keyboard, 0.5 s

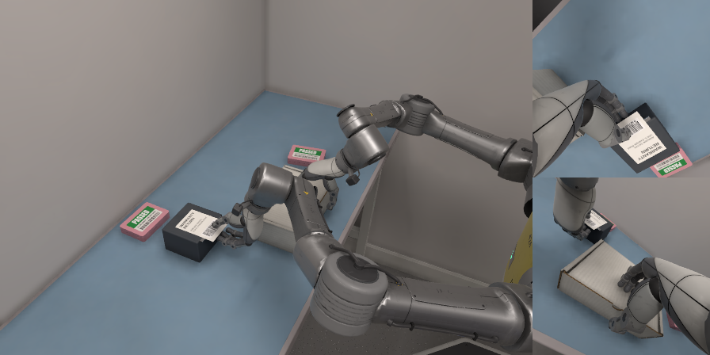R 135 792 914, -1 100 1, -89 -2 45, 61, tips 12 12 134, 25 91 135, 6 88 135, -11 90 131. L -113 804 814, -79 47 40, -42 -89 21, 20, tips 16 -32 134, 24 -69 135, 7 -69 135, -11 -70 131. Base. Camera 884, 0 61 79, 100 0 0

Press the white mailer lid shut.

R> d4 r27 w8 l1 index 0 -1 0 middle 0 3 0 L> a2 w1 middle -1 0 0
